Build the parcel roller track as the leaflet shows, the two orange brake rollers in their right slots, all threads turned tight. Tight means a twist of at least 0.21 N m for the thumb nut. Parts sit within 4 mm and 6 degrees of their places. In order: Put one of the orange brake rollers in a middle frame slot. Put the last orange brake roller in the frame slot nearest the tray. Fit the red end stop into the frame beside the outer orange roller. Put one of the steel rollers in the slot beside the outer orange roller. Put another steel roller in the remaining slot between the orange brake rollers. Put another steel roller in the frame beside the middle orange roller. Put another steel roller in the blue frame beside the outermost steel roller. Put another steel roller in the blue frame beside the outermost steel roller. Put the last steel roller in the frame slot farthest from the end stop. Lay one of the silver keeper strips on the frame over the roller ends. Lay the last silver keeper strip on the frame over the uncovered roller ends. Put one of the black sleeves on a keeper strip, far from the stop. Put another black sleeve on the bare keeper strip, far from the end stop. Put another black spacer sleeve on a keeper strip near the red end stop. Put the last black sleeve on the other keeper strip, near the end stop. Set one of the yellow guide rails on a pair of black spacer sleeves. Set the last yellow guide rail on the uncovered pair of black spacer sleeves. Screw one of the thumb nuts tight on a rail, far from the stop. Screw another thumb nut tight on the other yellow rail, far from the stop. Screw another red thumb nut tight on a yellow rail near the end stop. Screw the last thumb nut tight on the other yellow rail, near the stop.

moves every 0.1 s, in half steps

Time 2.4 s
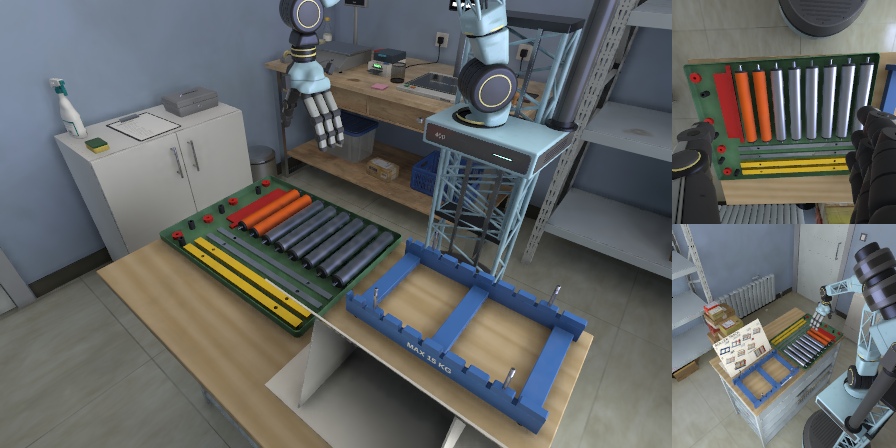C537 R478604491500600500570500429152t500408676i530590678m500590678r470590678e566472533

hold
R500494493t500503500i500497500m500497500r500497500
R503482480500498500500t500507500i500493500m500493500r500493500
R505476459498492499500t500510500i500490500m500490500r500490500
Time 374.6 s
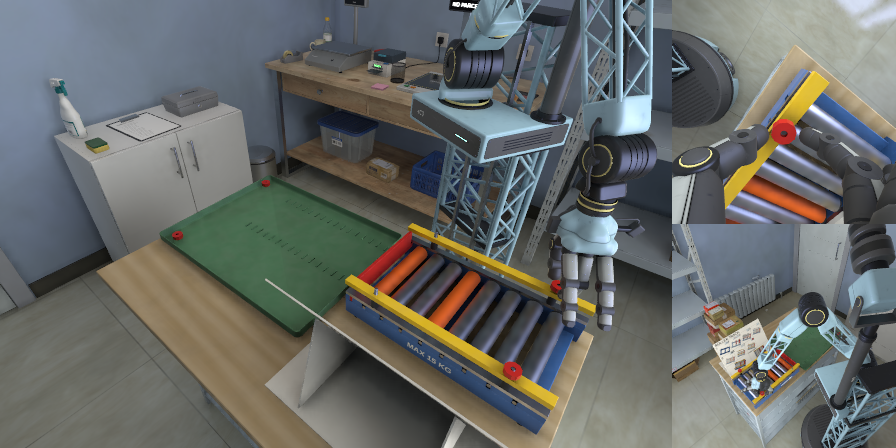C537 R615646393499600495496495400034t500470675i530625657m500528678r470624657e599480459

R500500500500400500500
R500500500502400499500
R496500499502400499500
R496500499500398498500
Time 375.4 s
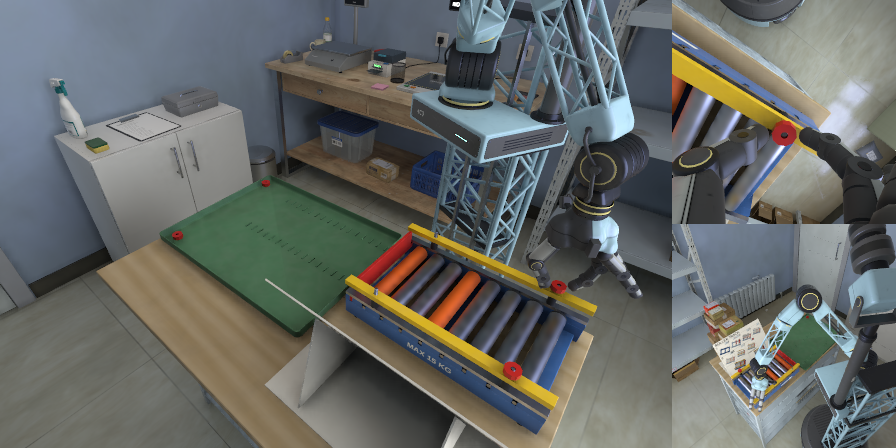C537 R615646393504600500599496483034t500470675i530625657m500528678r470624657e570488455

R500500500500404500500
R500500500500402500500
R502500500500402500500
R500500500502404499500
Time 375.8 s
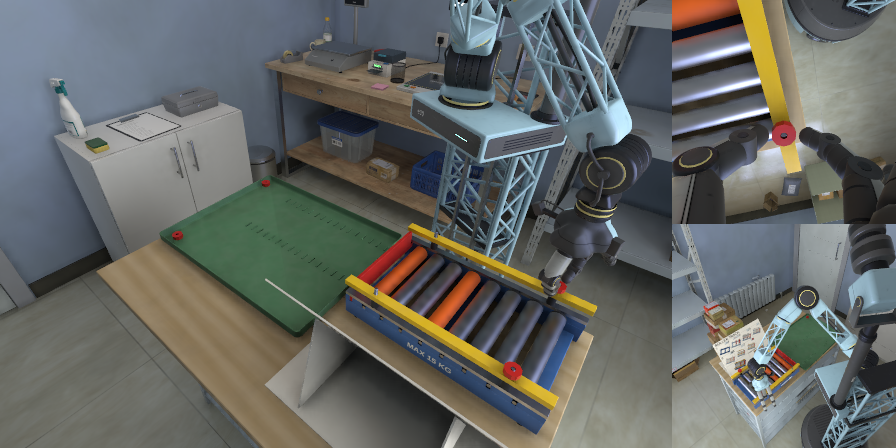C537 R615646393504600503578495562034t500470675i530625657m500528678r470624657e558495452

R500500500502404500500
R500502498500404500500
R502502500500404500500
R501502502500410498500t500501501m500497500
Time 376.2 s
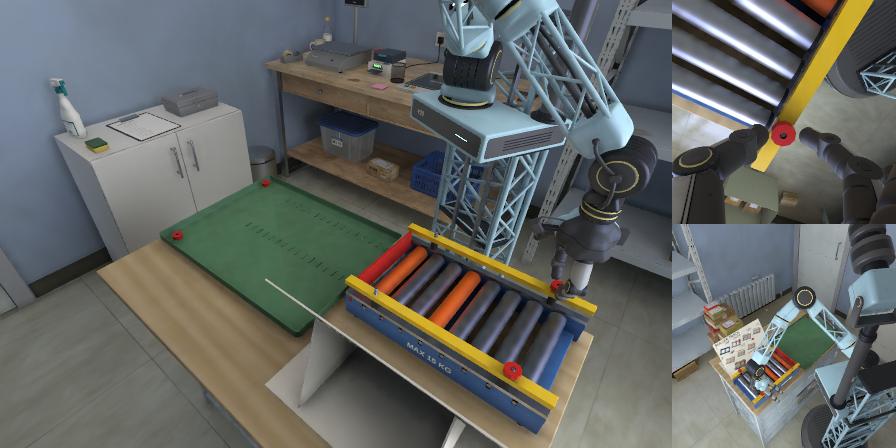C537 R615646392500600505516495599034t500470675i530625657m500528678r470624657e549502450

R500502500500444500500t500504501m500494500
Rt500504500
Rt500505500m500496500
Rt500505498i500498502m500492497r500499501
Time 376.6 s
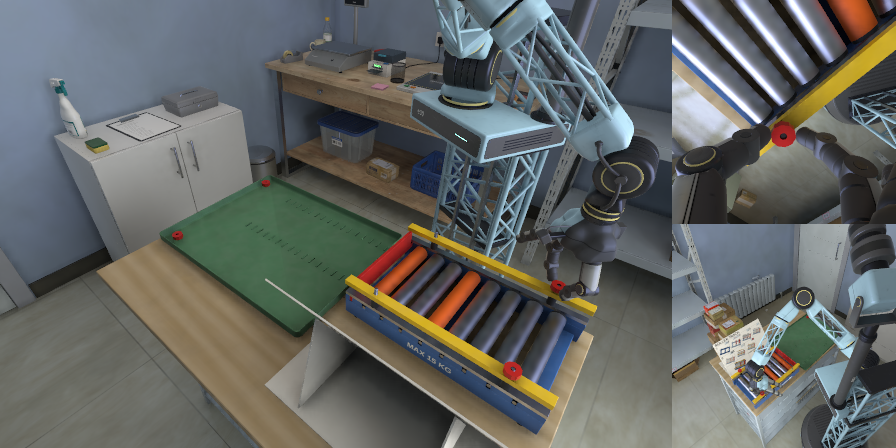C537 R615646392499600505491495599027t500473676i530625657m500524679r470624657e547505449

Rt500509497i500495505m500484494r500493506
R501498502500500500500t500512495i500493506m500481492
Rt500511496i500492506m500483493r500492506
Rt500512496i500492506m500482493r500492506
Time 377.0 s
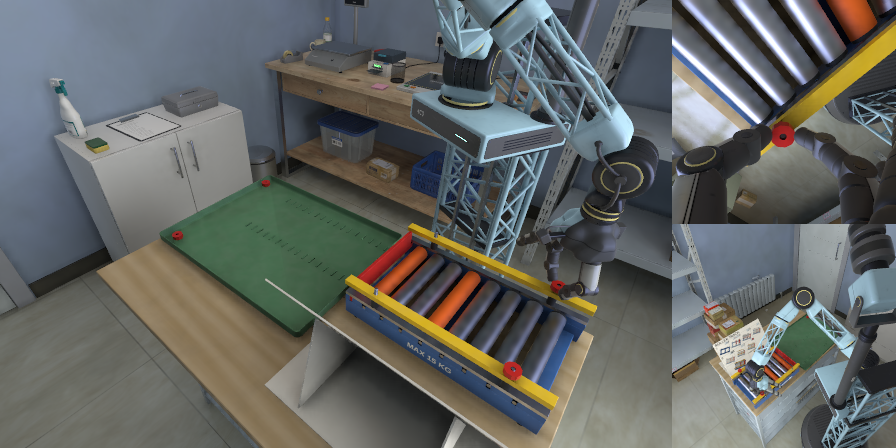C537 R614646392499600505491495599024t500474676i530617663m500522678r470617663e547505449

Rt500513496i500492506m500481493r500492506
Ri500492505r500492505
R502498500500506500500i500492505r500492505
R500498500500540500500i500492505r500492505
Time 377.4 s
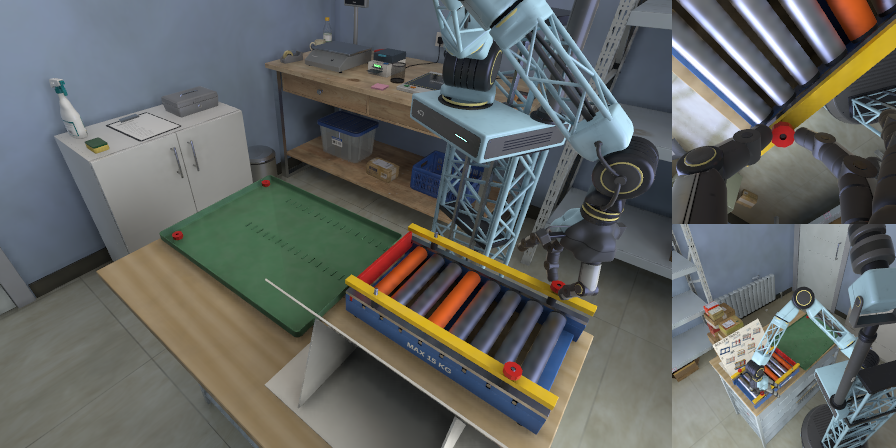C537 R614646392499600505493495600024t500475676i530608669m500522678r470607670e547505449

R500498502500574500500i500492505r500492505
R500498502500592500500t500512496i500492505r500492504
R500498500500596500500
R500498500498598500500t500511496i500497501m500482494r500496502
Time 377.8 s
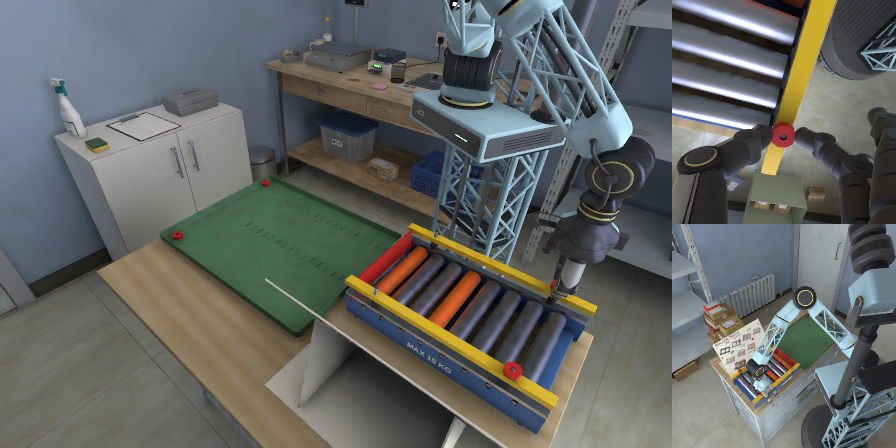C537 R615646393502600505554495584024t500475676i530599675m500522678r470598675e554499451

R500498500498598500500i500499500r500496501
R500498500500598500500i500499500m500483494r500497501
R498498500500596500500i500497501
R498498500500596500500
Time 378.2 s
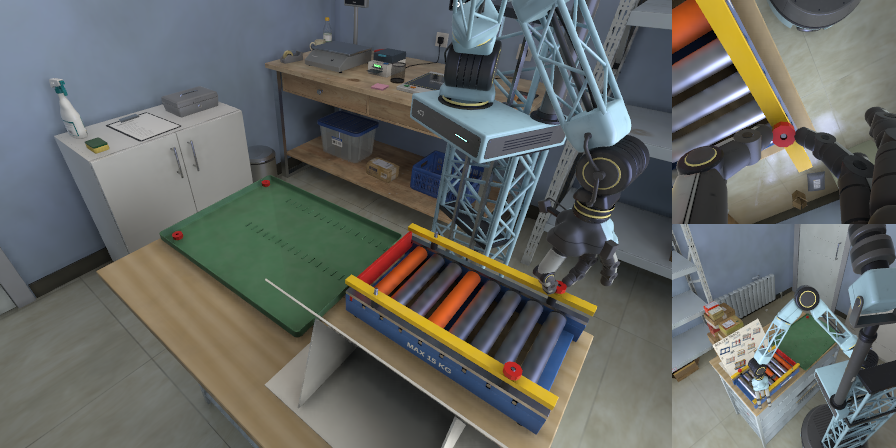C537 R615646393505600502597495526024t500475675i530597676m500522678r470594676e564491453

R500498502500598502500
R498498500500598502500
R498498500500596502500
R498498501500596500500
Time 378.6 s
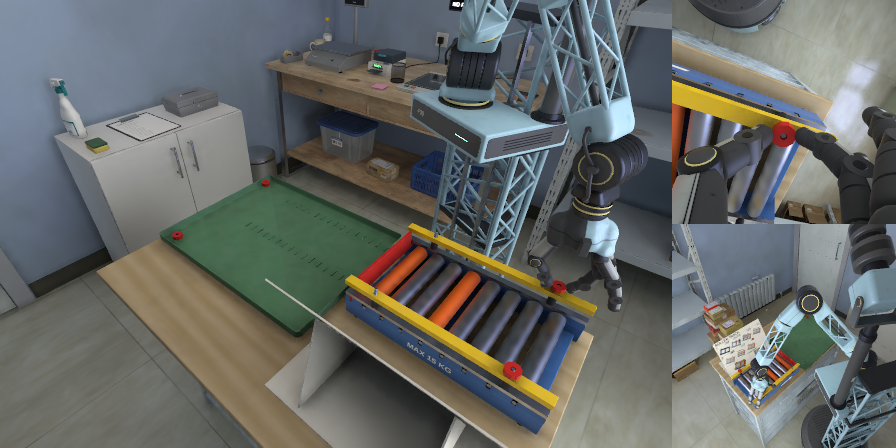C537 R615646393504600498588495454024t500475675i530595676m500522678r470595676e577485456

R498498501500598502500
R498498501500600502500
R498498501500602502500
R498498501500602502500
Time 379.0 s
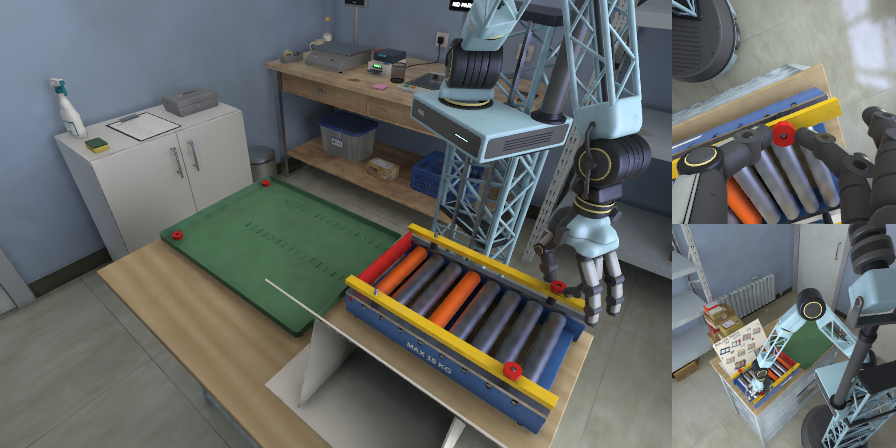C537 R615646393502600496541495409024t500475675i530595676m500522678r470595676e591482458

R498498501500602502500
R500498502500600502500t500509497
R498498501500600502500
R498498501500602502500m500484494
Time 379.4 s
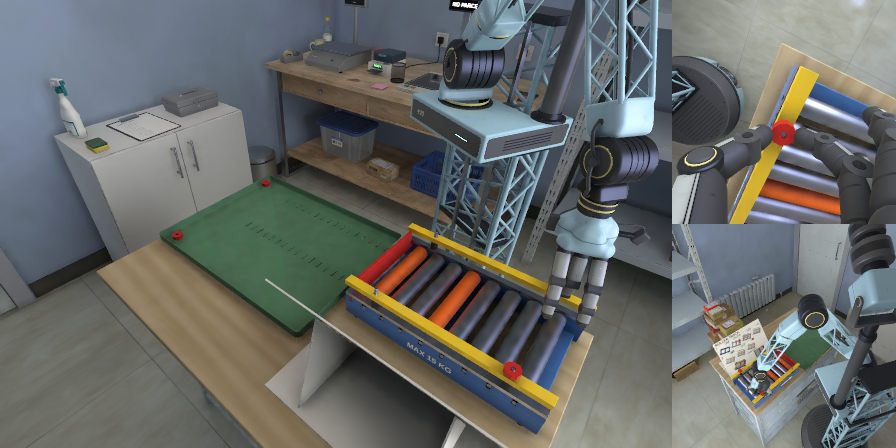C537 R615646392497600496457495410023t500475675i530595676m500521678r470595676e606481459

R500498502500606502500m500485495
R500498500500606502500m500487495
R500498500498606501500
R500498500498606501500
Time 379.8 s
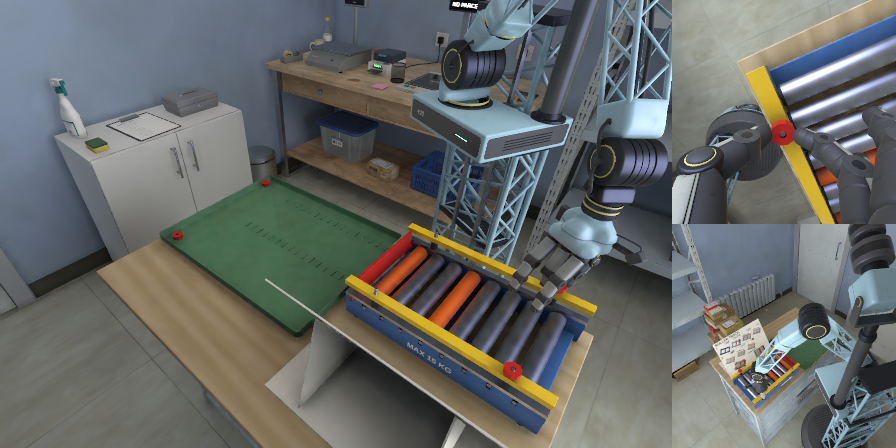C537 R615646393495600499405494469023t500475676i530595676m500521678r470595676e619482460

R498498500500606500500
R498498500500606500500
R498498500500606502500
R498498500500606502500
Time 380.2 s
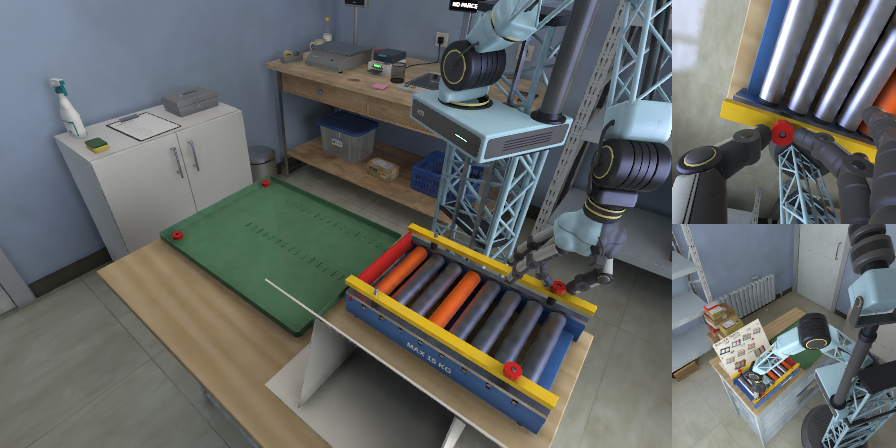C537 R615646393495600503408495539023t500474676i530595676m500520677r470595676e631486461

R498498500500606502500
R496498499500600502500
R498498500500562500500
R498498500500520500500
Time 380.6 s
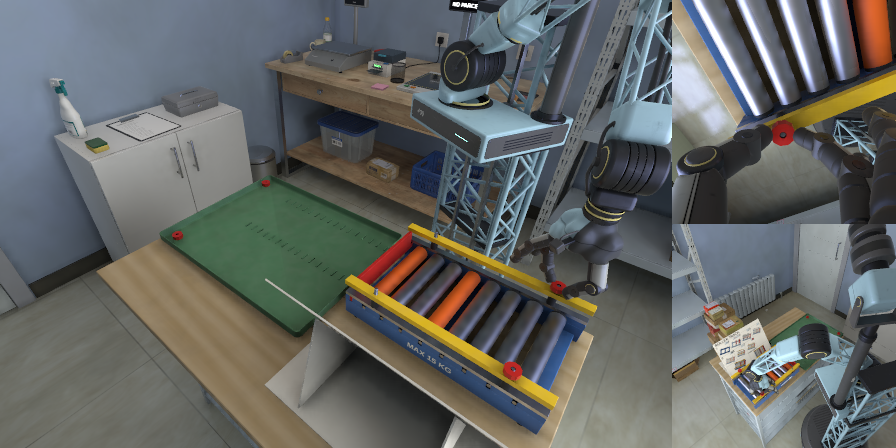C537 R615646392498600506462494592022t500475675i530595676m500521678r470595676e639489461

hold
hold
Rt500507498m500490497
Rt500502499m500496499
Rt500499500m500501500
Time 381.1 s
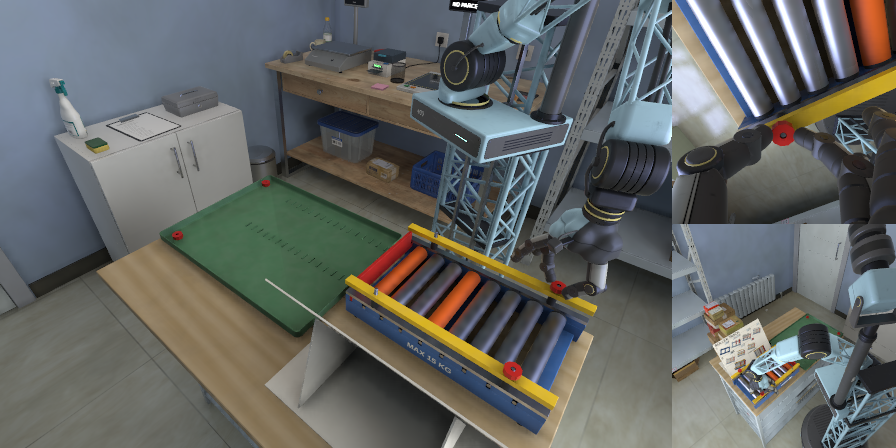C537 R615646392498600506463494593024t500475675i530595676m500522678r470595676e639489461

R498500501
Rt500499500
Rt500499500m500501500
Rt500497500m500503500
Rt500496500
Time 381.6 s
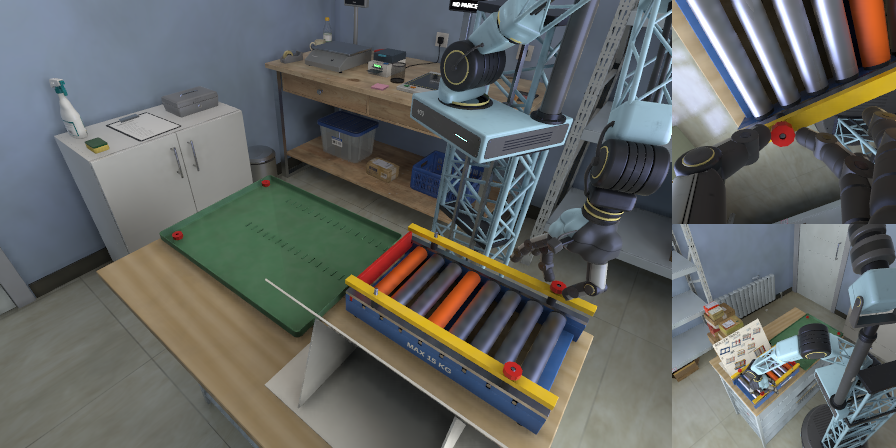C537 R615646392498600506462494592029t500472676i530595676m500524678r470595676e639489461

Rt500497500
Rt500499500i500512494m500502500r500512494
R500500500500492500500i500517491m500502500r500517491e503500503
R500498500500456500500i500520488r500517490e489492503
R501496502500416500500i500516489r500516489
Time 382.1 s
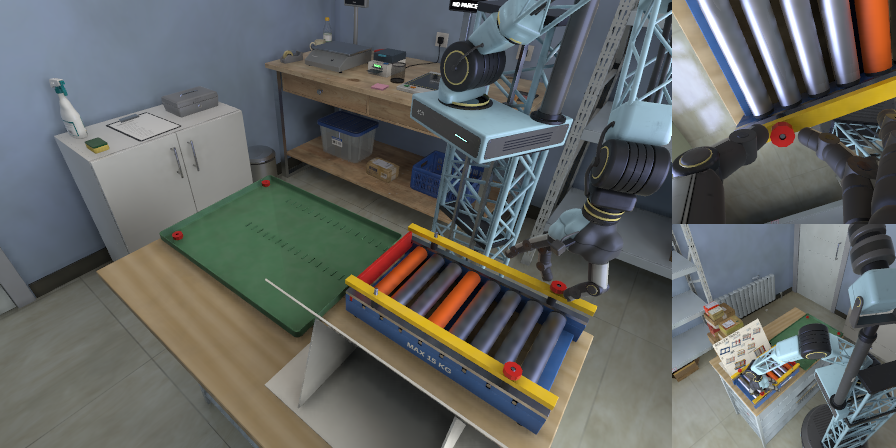C537 R615646392497600505456494590033t500470676i530608670m500527678r470607670e638489461

R500496502500396500500i500513490r500513490
R500498502500392500500r500510493
R502498500500392498500i500505496r500506495
R500498500500394498500
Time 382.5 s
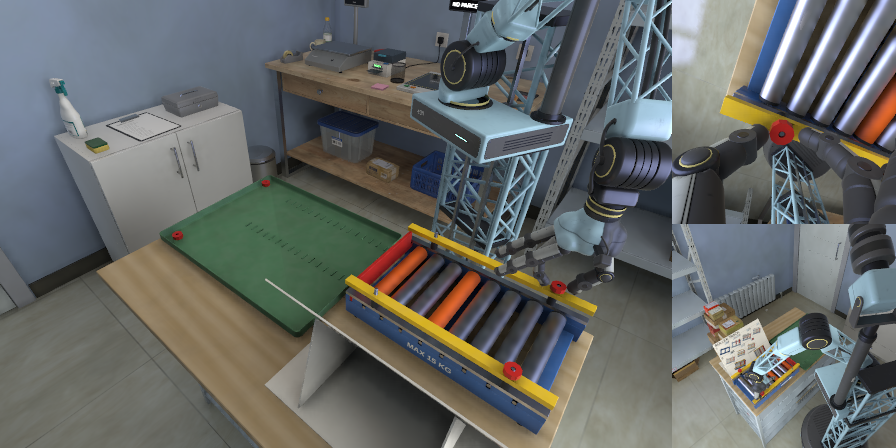C537 R615646393494600502406494533033t500470676i530623659m500527678r470623659e628484461

R498498501500394500500i500501499r500501499
R500500502500394500500r500501499
R501500502502394499500
R500500502502394499500
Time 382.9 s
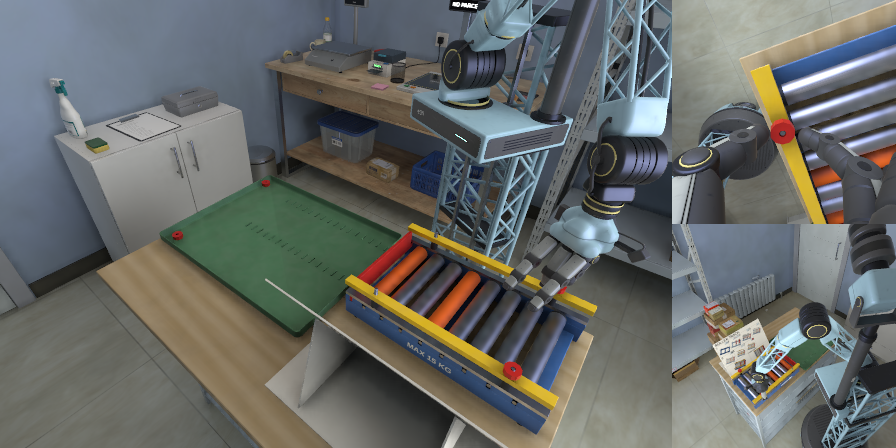C537 R615646393495600498417494445033t500470676i530624658m500527678r470624657e616482460

R498498501500396498500
R500498502500398498500
R500500502500400498500
R498500500500400498500
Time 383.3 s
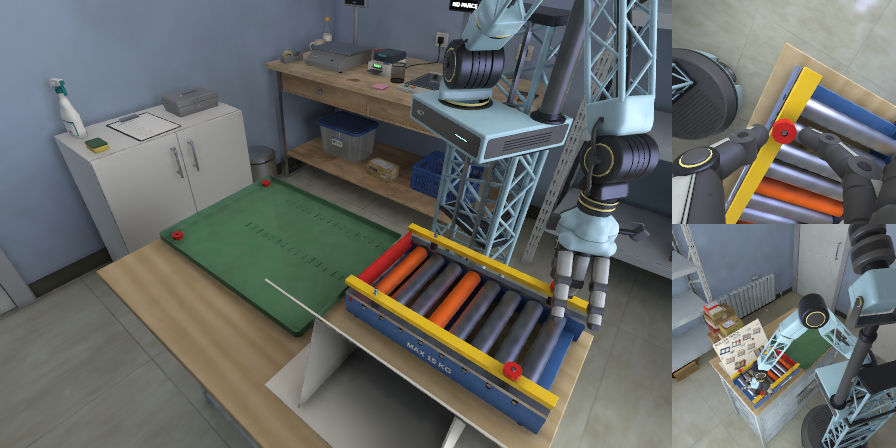C537 R615646393498600495481495402033t500470676i530624657m500527678r470624657e602481459

R498500500500400500500
R498500501500398500500
R500500500502398499500
R498500500502402499500
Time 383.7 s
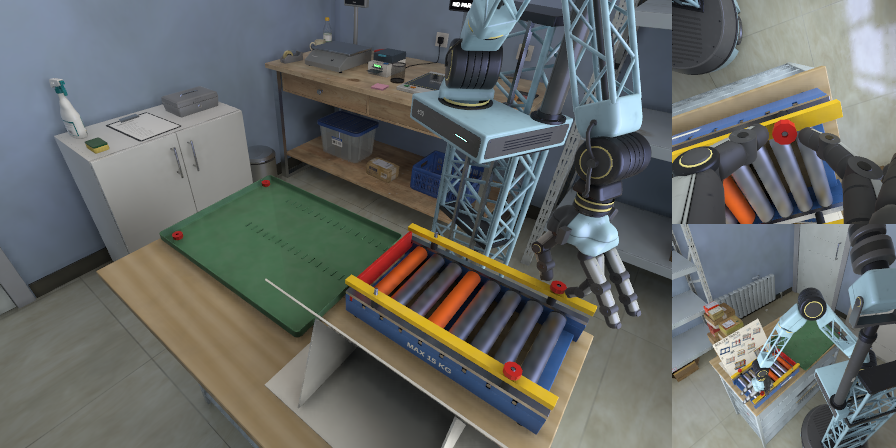C537 R615646393502600496555495417033t500470676i530624657m500527678r470624657e587482458

R498500500500404498500
R500500502500404498500
R500500500500404498500
R498502500502404500500
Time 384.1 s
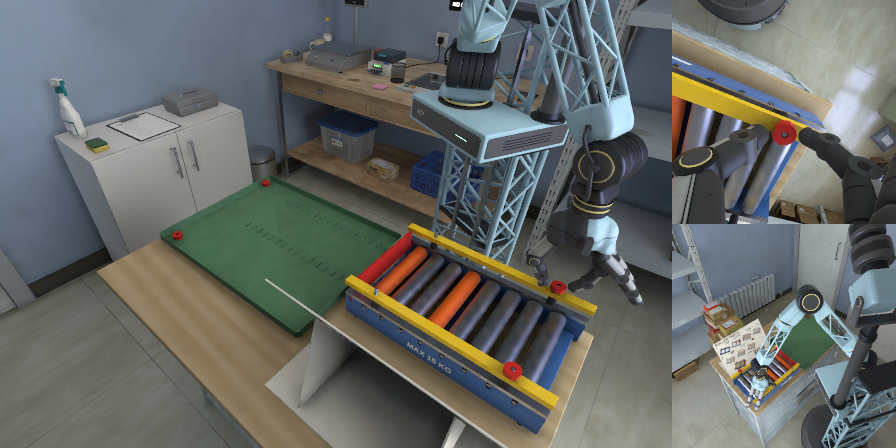C537 R615646393505600498597495476033t500470676i530624657m500527678r470624657e573486456

R500500500502404500500
R500500500500402498500e447530489
R500500500500402498500
R500500500500404500500
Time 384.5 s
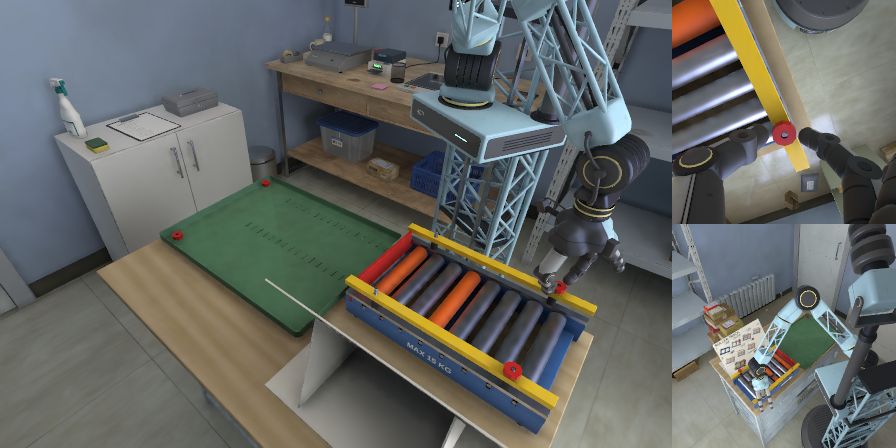C537 R614646393504600502587495548033t500470676i530624657m500527678r470624657e561493453

R502500500502404500500
R502500500502404500500
R500502498500404500500
R500504500500404498500
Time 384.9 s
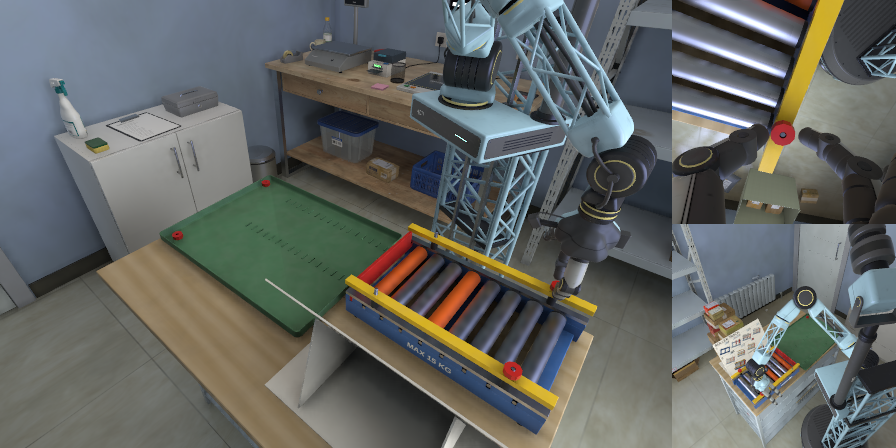C537 R615646392501600505532495595033t500470676i530624657m500527678r470624657e552500450

R501504502500412498500t500502500m500498500
R500502500500448500500t500504500m500495500
Rt500504500
Rt500504500m500496500
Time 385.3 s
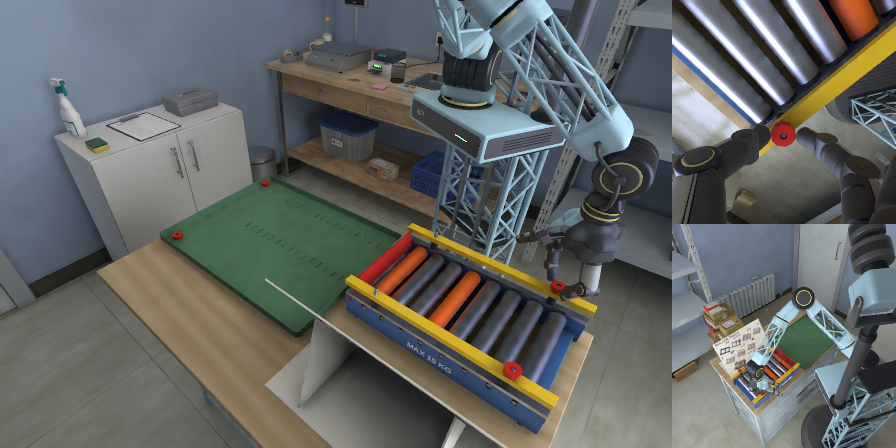C537 R615646392499600506491494599028t500472676i530624657m500524678r470624657e547505449

Rt500504499i500499501m500493498r500499501
R500500502500500500500t500512496i500495504m500481493r500495504
Rt500518493i500493506m500472487r500493506
Rt500516494i500492506m500476490r500492506
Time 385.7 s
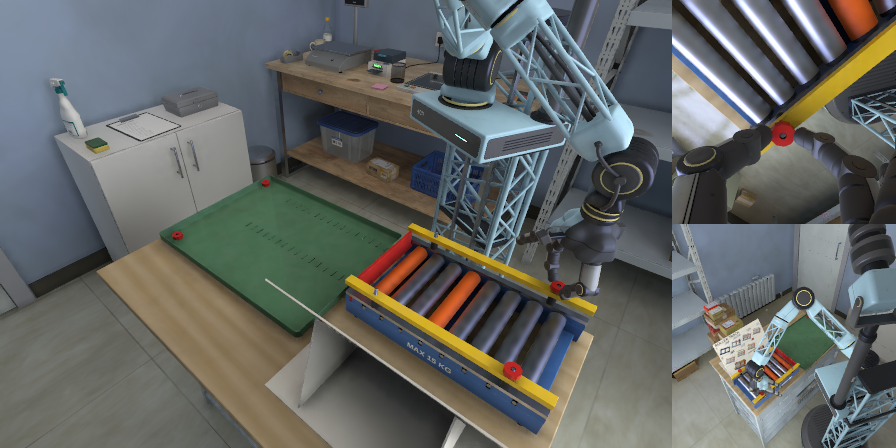C537 R615646392499600506491494599022t500475675i530620661m500521677r470620660e548505449

Ri500492506m500478491r500492506
Rt500514495i500492506m500479492r500492506
Ri500492505m500480492r500492505
R500498500500510500500i500492505m500481493r500492505
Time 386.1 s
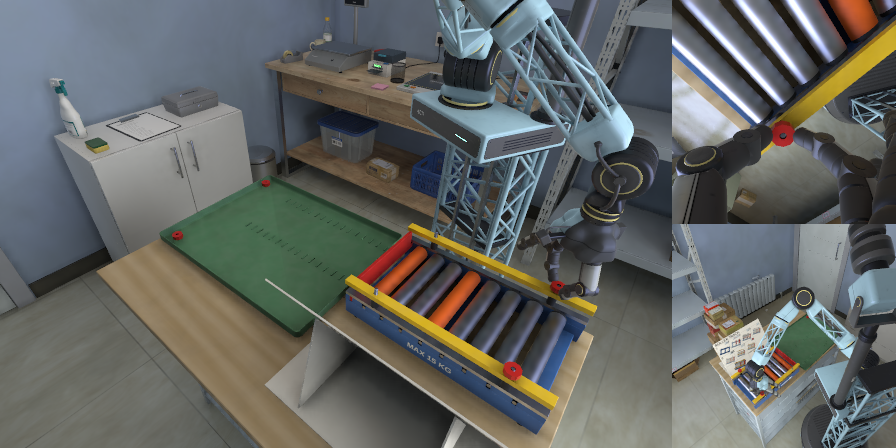C537 R615646392499600506491494599022t500475675i530612667m500521677r470612666e548505449

R500498500500544500500t500513496i500492505r500492505
R500500502500578500500i500492505r500492505
R500500502500592500500i500492505m500481493r500492504
R498498501500596500500t500512496i500494503m500482493r500491504
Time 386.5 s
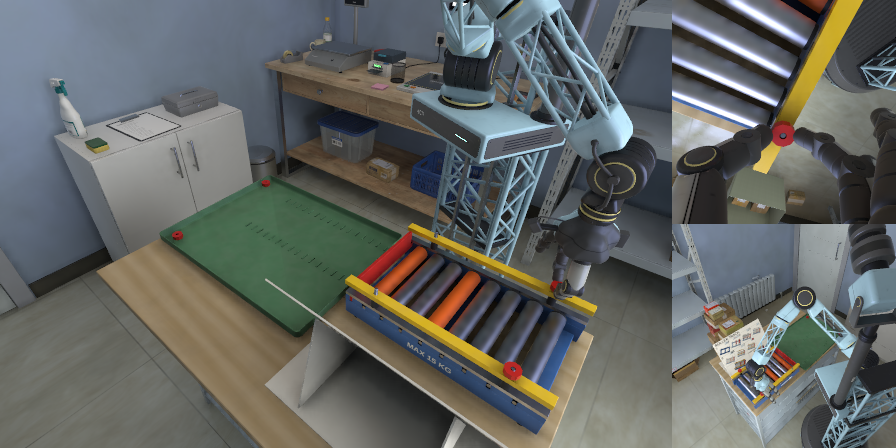C537 R615646392502600505539494592022t500475675i530601674m500521677r470601673e552500450

R498498501500598502500
R498498501500598502500m500483494r500496502
R498500501500598500500t500511496i500498501
R498500501498598500500i500497501
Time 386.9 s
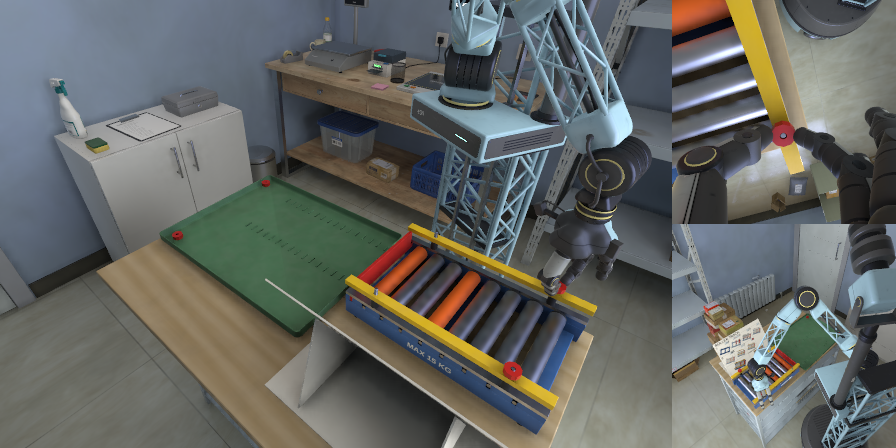C537 R615646393504600503587495549022t500475675i530597675m500521677r470595676e562493453

R498498501500596502500t500511497m500483494
R498498501500596502500t500510497
R498500501500598500500m500484494
R498498501500598500500
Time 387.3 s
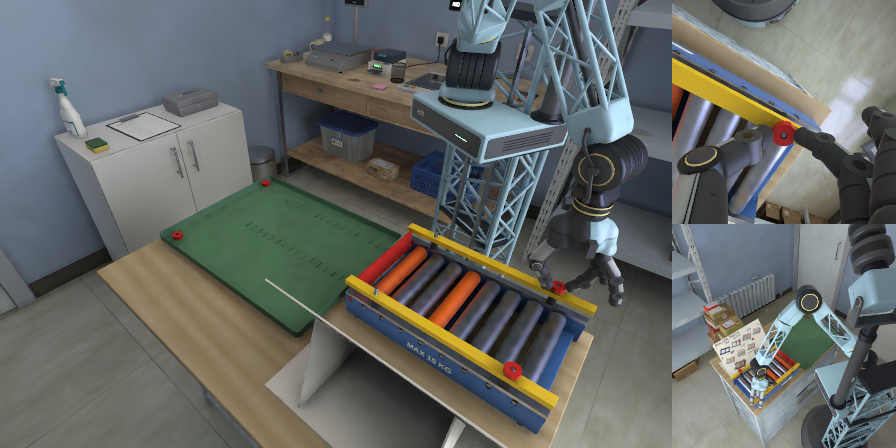C537 R615646393505600499595495469023t500476675i530594676m500522678r470594676e574486455

R498500501500598502500t500509497m500485494
R500500502500598502500m500485495
R500498502500598502500t500508497
R498498501500600502500
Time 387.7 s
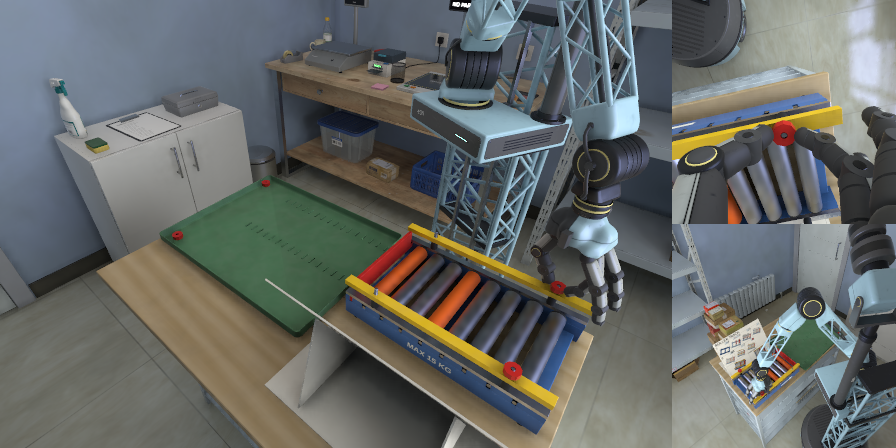C537 R615646393502600496548495412023t500476675i530594676m500522678r470594676e589482457

R498500501500602502500
R498500501500602502500
R498498501500602502500
R498498501500602502500
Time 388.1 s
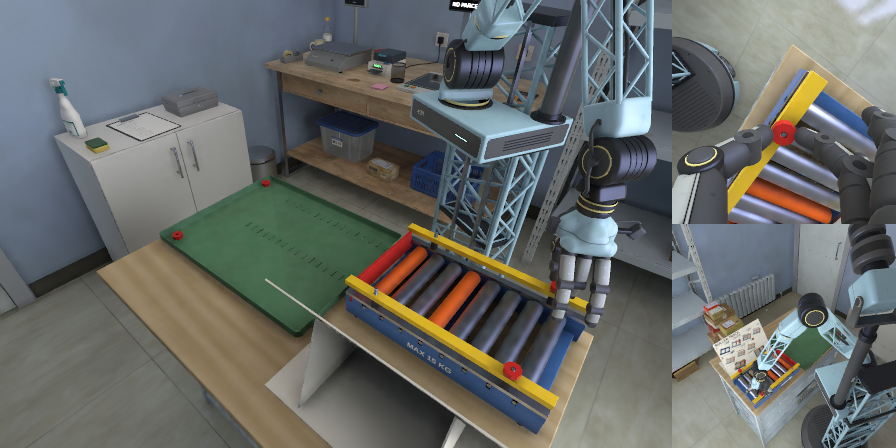C537 R615646393498600495473495404023t500476675i530594676m500522678r470594676e603481459

R498500501500602502500
R500500502500604502500
R500500502500606502500
R498500501500606502500
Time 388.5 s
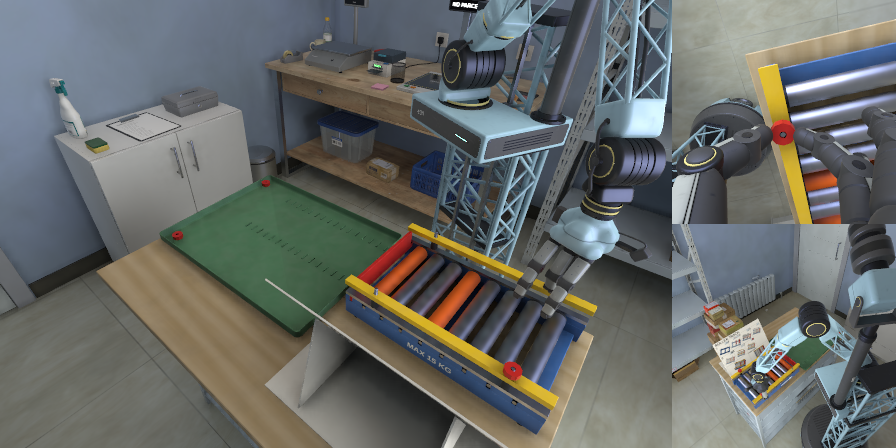C537 R615646392495600498412495452023t500475675i530594676m500521678r470594676e617482460

R498500501500606502500
R498500501500606502500
R498500501500606502500
R498500500498606501500
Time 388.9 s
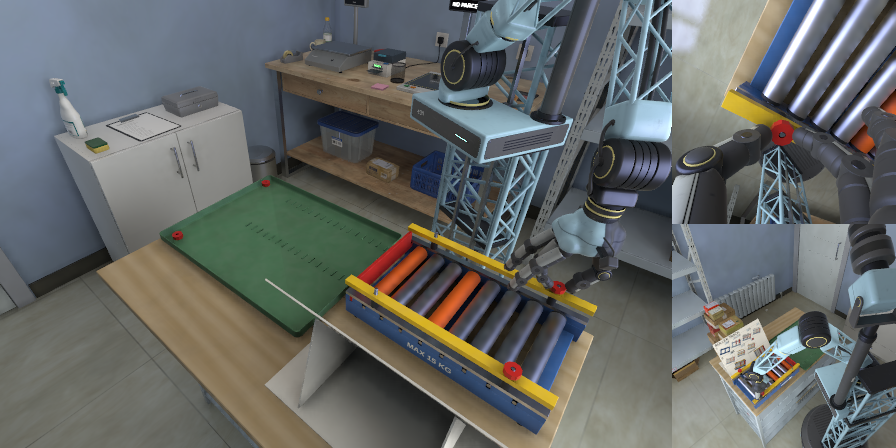C537 R615646393495600502405494531022t500474675i530594676m500520678r470594676e629485461

R498500500498606501500
R498500500500606500500
R498500500500596500500
R498500500500558502500
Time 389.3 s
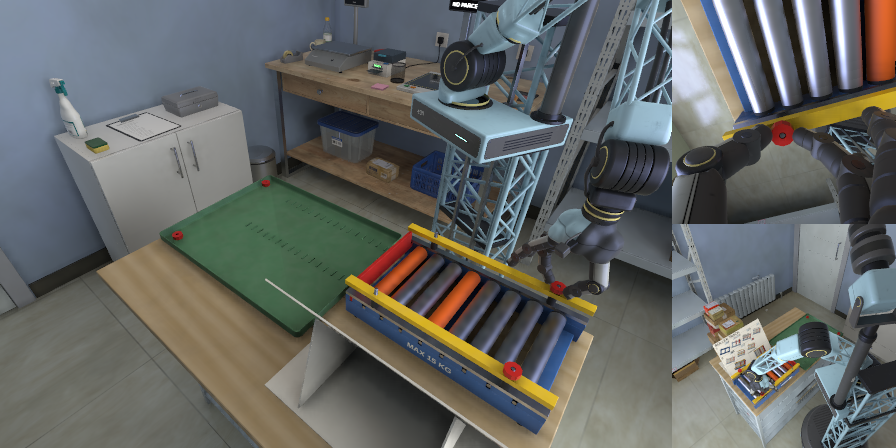C537 R615646393497600505448494585022t500474675i530594676m500520678r470594676e638489461

hold
R498500500500500500500m500488495
hold
Rt500507498m500491497
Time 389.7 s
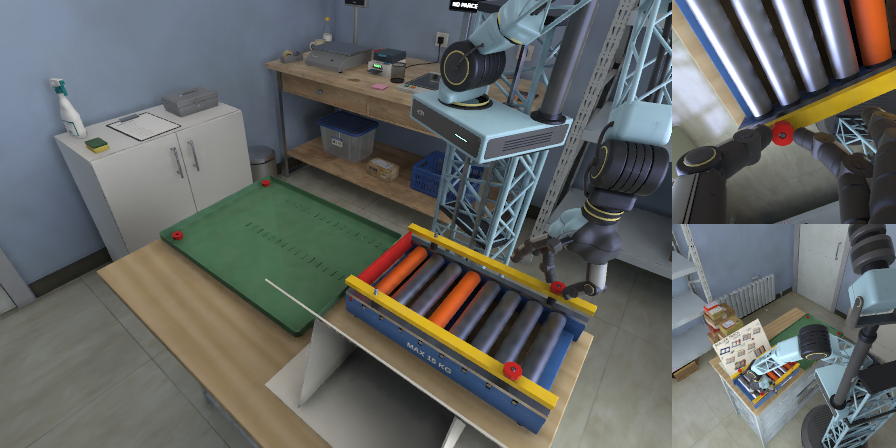C537 R615646392498600505463494593023t500475675i530594676m500521678r470594676e640490461

Rt500502499m500497499
Rt500499500m500499500
Rm500500499
Rt500499500m500501500
Rt500499500
Rt500496500m500503500
Rt500496500m500503500
Ri500502499r500502499
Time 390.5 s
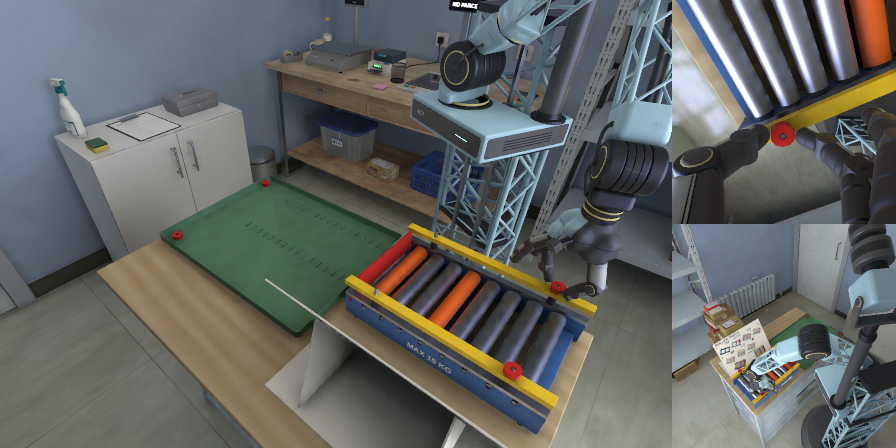C537 R615646392498600505462494592030t500471675i530594676m500524678r470594676e639490461

Rt500499500i500515492m500503500r500515492
R500498500500490500500t500501500i500520489r500520489
R500496502500452500500i500520488r500517490
R501496502500414500500i500515489r500514490
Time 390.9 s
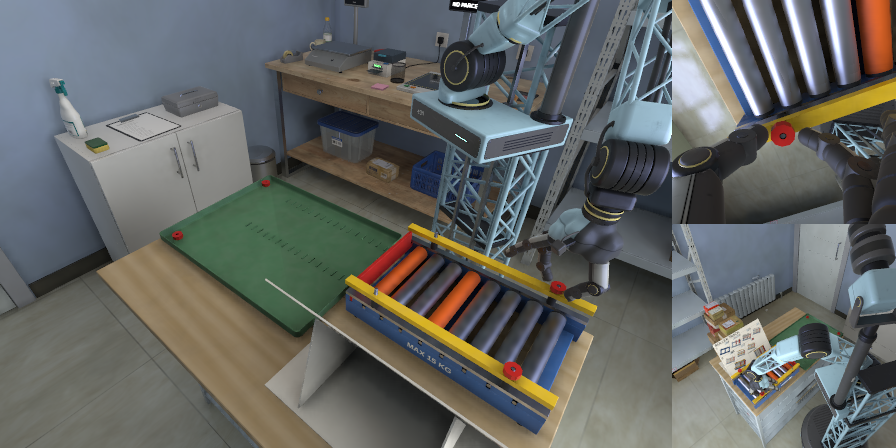C537 R615646392497600505448494585033t500470675i530613666m500527678r470612667e638489461

R500496502500396500500i500511491r500511491
R500496500502394500500r500509493
R500498500502396500500
R502500500500396498500i500502498
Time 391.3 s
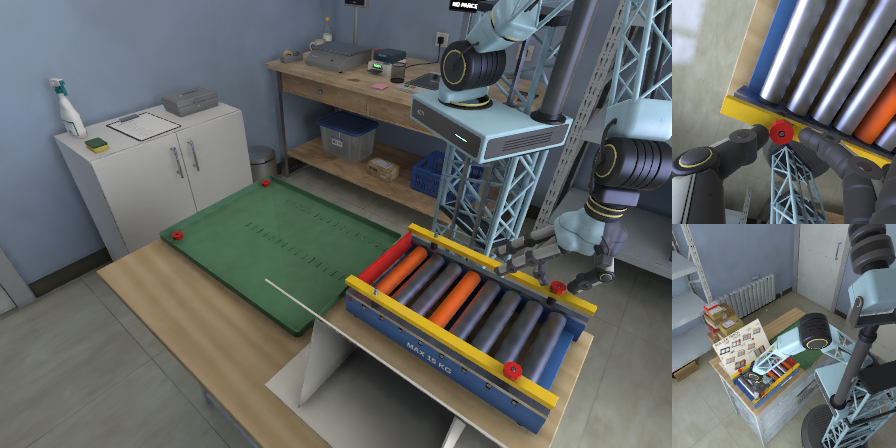C537 R615646392494600502403493523033t500471675i530623658m500527678r470624658e628485461

R500500502500396498500
R500498502500396498500
R500498502500396500500
R500500502500396500500
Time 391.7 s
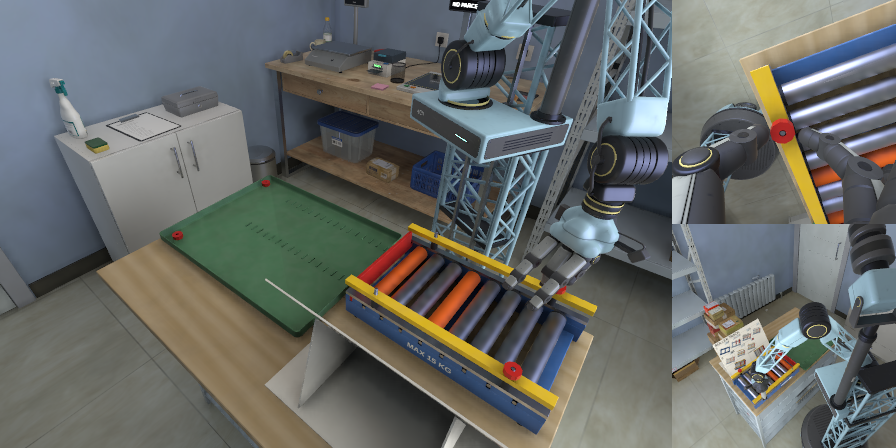C537 R615646392495600497416494446033t500471675i530624657m500527678r470624657e616482461

R500500502500396498500
R498500501502396499500r500501499
R498498501502396499500
R500500502500396498500
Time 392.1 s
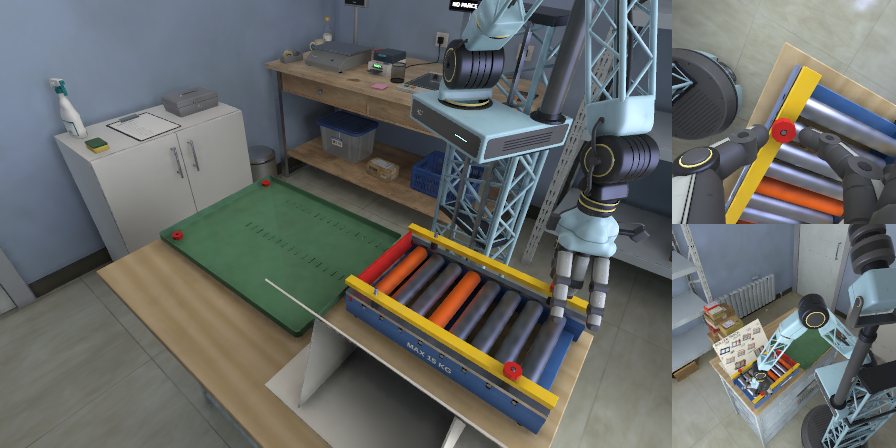C537 R615646393497600495471495404033t500471675i530625657m500527678r470624657e602481459

R498500501500398498500
R498500500500400498500
R499502498500400498500
R498504500500406500500m500499500
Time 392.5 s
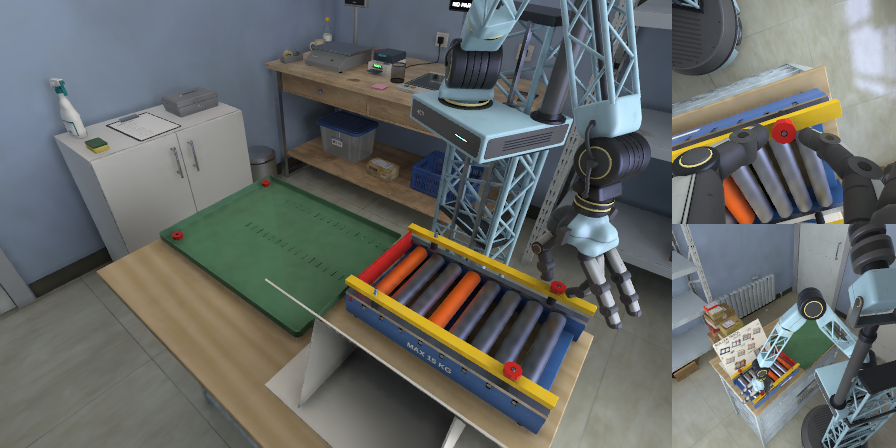C537 R615646393502600495555495417033t500471675i530625657m500527678r470625656e587482458

R500504502500440500500t500504500m500496500
R500500500500478498500
Rm500496500
R500500502t500504500m500495500
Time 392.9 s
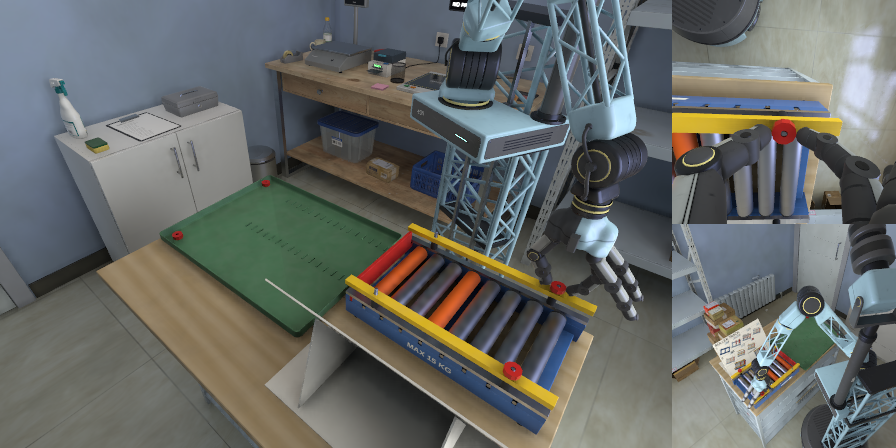C537 R615646392504600496576495435027t500474675i530625657m500524678r470625656e581484457

Rm500501500
Rt500508498i500497503m500486495r500497503
Rt500517494i500494505m500472488r500493506
Rt500522490i500493506m500464482r500493506
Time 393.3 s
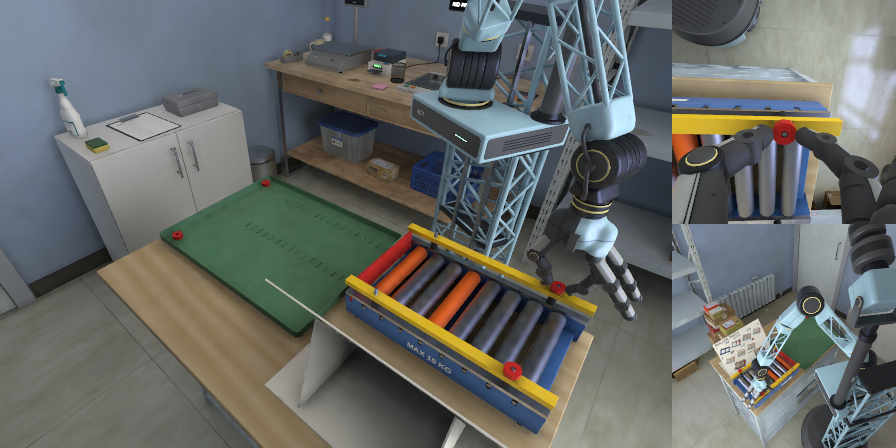C537 R615646392504600496576495435023t500476675i530622659m500523677r470623659e581484457

Rt500520492i500492506m500467485r500492506
Ri500492506m500469486r500492506
Rt500516494i500492506m500474490r500492506
Rt500512496i500492505m500480493r500492505
